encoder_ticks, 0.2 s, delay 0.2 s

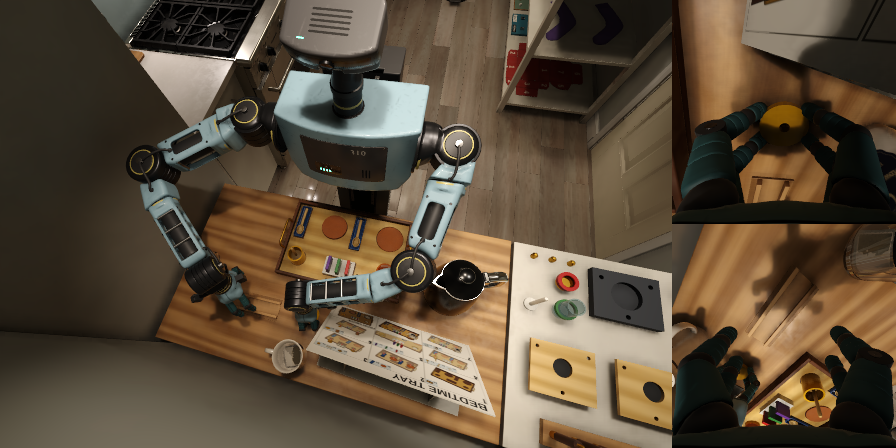R joints 78 61 -92 109 -100 80 10, 444 -257 141, 0 0 -100, -78 -63 0, 97, tips 19 -57 131, 19 56 131, -19 57 131, -19 -57 131. L joints 67 -1 -102 68 -113 71 90, 444 -60 18, 8 2 -100, 97 24 8, 34, tips 19 25 130, 19 -25 131, -19 -26 130, -19 27 131. Torso joints 766. Base. Camera 522 135 1035, -36 -17 -92, -24 97 -9
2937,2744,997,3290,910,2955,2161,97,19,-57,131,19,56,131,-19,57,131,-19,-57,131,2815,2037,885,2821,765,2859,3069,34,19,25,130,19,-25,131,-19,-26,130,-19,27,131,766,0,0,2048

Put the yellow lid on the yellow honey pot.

2937,2745,997,3291,910,2955,2161,97,19,-56,131,19,57,131,-19,57,131,-19,-56,131,2875,2043,893,2986,783,2919,3014,18,18,15,128,19,-9,126,-19,-8,126,-19,9,126,766,0,0,2048
